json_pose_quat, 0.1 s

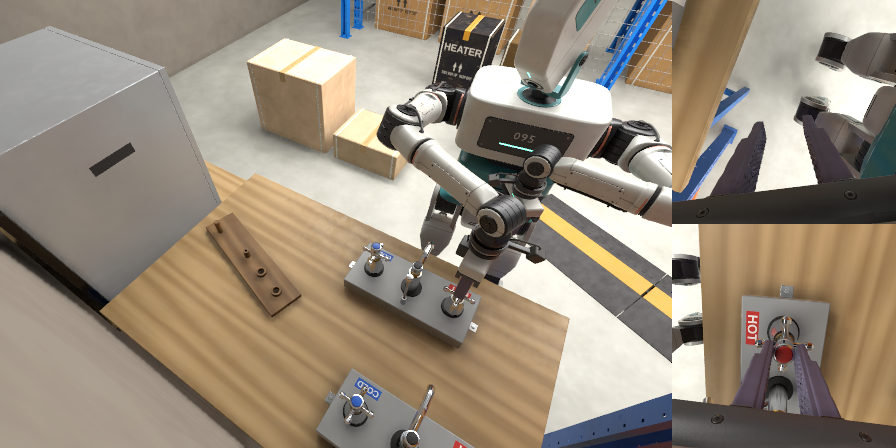R 519 -27 149, 0 0 -100, 98 -19 0, 26. L 259 40 94, 0 0 -100, -89 -45 0, 45. Base. Camera 985 -118 870, -56 -28 -78, -42 91 -3
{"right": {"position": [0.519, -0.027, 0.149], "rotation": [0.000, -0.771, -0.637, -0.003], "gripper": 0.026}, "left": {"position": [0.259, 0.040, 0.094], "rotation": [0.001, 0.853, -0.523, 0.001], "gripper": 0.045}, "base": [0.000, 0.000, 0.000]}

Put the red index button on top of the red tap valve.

{"right": {"position": [0.519, -0.027, 0.146], "rotation": [0.001, -0.799, -0.601, -0.001], "gripper": 0.041}, "left": {"position": [0.260, 0.040, 0.094]}}
